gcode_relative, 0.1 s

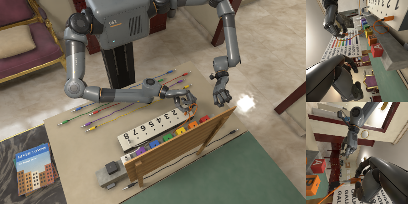R 628 94 1088, 92 15 -37, 5 88 48, 0, tips 14 34 107, 25 55 109, 6 45 63, -14 43 56. L 668 291 1042, 90 11 -43, -24 93 -27, 13, tips 17 -26 108, 26 -67 109, 6 -44 75, -13 -41 67. Base. Camera 931 -297 1896, -44 26 -86, 47 88 3

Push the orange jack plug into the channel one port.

T1 G91 G1 X4.2 Y7.7 Z-8.7
